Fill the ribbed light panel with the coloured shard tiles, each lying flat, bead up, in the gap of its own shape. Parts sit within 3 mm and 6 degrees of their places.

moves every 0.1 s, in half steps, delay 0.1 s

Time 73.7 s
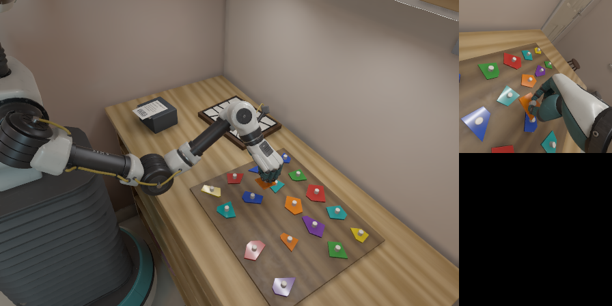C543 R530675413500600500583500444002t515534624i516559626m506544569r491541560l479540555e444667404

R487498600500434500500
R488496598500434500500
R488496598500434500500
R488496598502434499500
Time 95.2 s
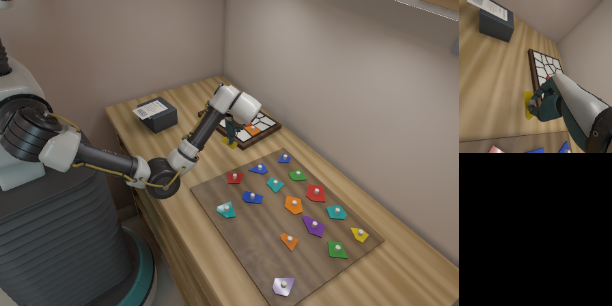C543 R502674458499600500483500599002t515535624i516560626m506544568r490541561l478540555e450666403

R508498623500510497500
R498498624
R488500624
R475500624
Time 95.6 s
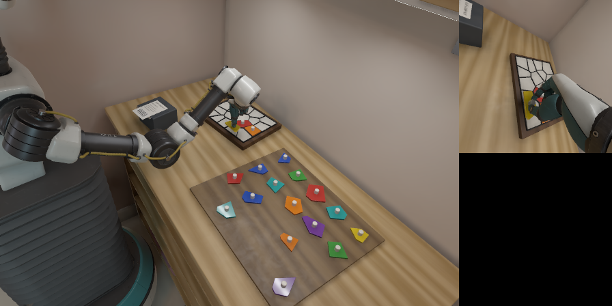C543 R504674482499600500491500600002t515535624i516560626m506544568r490541561l478540555e446657424

R464498620500496497500
R455500611500494497500
R448502602500492497500
R450510582
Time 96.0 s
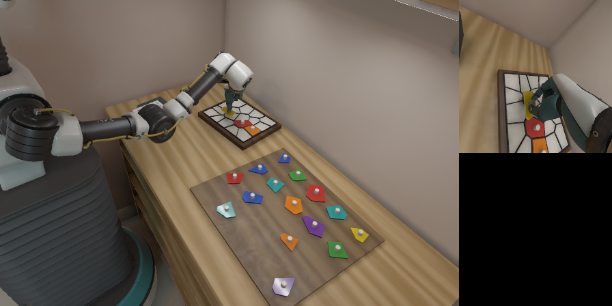C543 R497674508499600499488500599002t515535624i516560626m506544568r490541561l478540555e440642441

R460514559502496499500
R475514533
R486510514502498499500
hold
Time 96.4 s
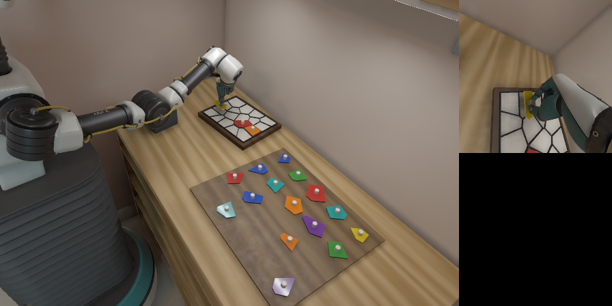C543 R491677519500600500485500599002t515535624i516560626m506544568r490541561l478540555e437639445

hold
hold
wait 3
R496498498
hold
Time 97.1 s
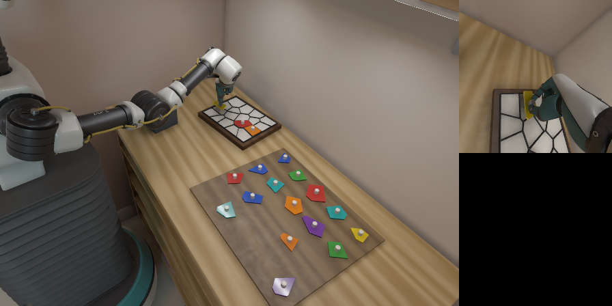C543 R490678519500600500485500599002t515535624i516560626m506544568r490541561l478540555e437640445

hold
hold
R496508498500502500500
R498518497500504500500
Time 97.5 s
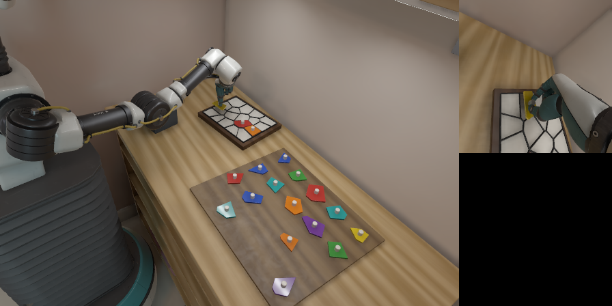C543 R490678519500600500485500599002t515535624i516560626m506544568r490541561l478540555e437640445

R498522497
R497514500
R497510500
R497508500t501503500i500496499
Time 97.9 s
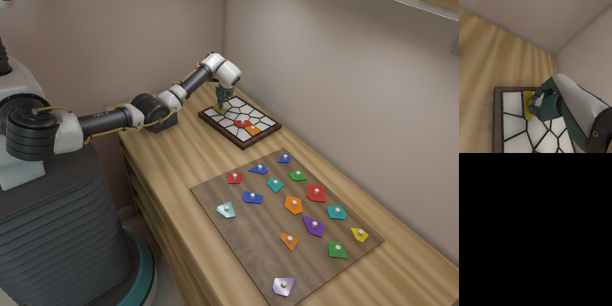C543 R490683519500600500487500599002t515535624i516560626m506544568r490541561l478540555e436642444

R496504498t500501500i500499500
R496500498t500499500i500501500
Rt500497500i500503500
hold
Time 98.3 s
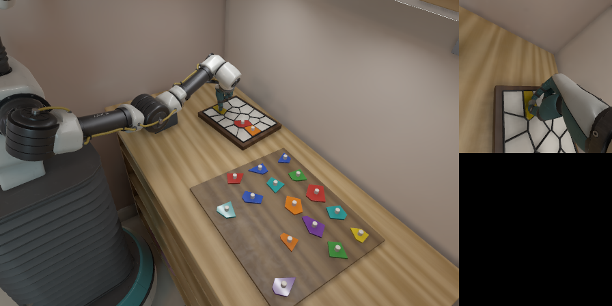C543 R490684519500600500487500599004t515534625i516561626m506544568r490541561l478540555e436642444

R497498500
Rm500500502r500500502l500500502
Rl501499503
Rt500499500i499500500m500500502
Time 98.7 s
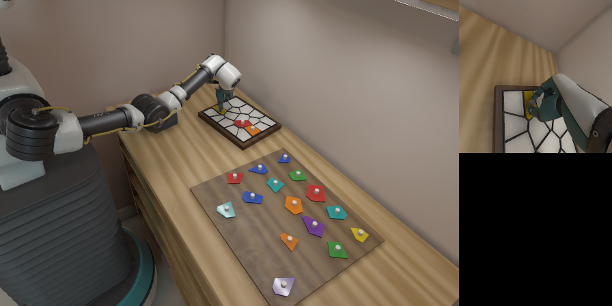C543 R491684519500600500487500599007t515532625i516563626m506544569r490541562l478540556e436642444

R496488498t500496500i499502500m500500502r500500502l500499503
R496472498m500500502l500500502
R506462488500510500500m500500502r500500502
R524462469500524500500m500500502r500500502
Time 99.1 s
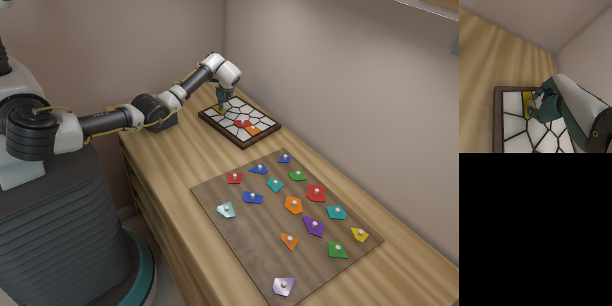C543 R491681519500600500487500599011t515529625i515565626m506544572r490541564l479539559e436642444

R546472439500542500500
R563482418500556500500
R572492400498566501500m500500501
R574496396498568501500
